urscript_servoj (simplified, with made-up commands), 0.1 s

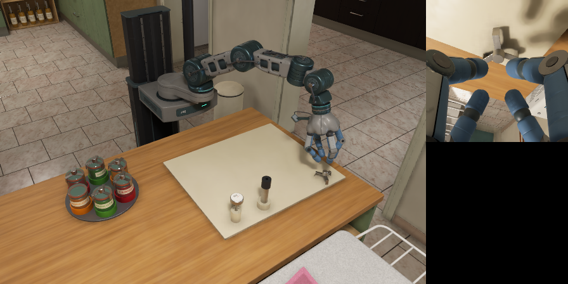R joints -19 5 54 43 6 64 -58, 807 182 105, 31 3 -95, 37 91 15, 34, tips 0 -27 157, 27 0 158, 0 27 157, -27 0 157. Torso joints 581. Base. Camera 1382 -676 847, -67 46 -58, 56 83 0
servoj([-0.3301, 0.0852, 0.9510, 0.7534, 0.1002, 1.1211, -1.0122])
rq_move(200)
set_thumb([0.000, -0.027, 0.157])
set_index([0.027, 0.000, 0.158])
set_middle([0.000, 0.027, 0.157])
set_ring([-0.027, 0.000, 0.157])
set_torso([0.581])
set_base([0.000, 0.000, 0.0000])

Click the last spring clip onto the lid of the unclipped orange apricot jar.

servoj([-0.3263, 0.0817, 0.9679, 0.7305, 0.1005, 1.1270, -1.0127])
set_base([0.000, 0.000, -0.0001])
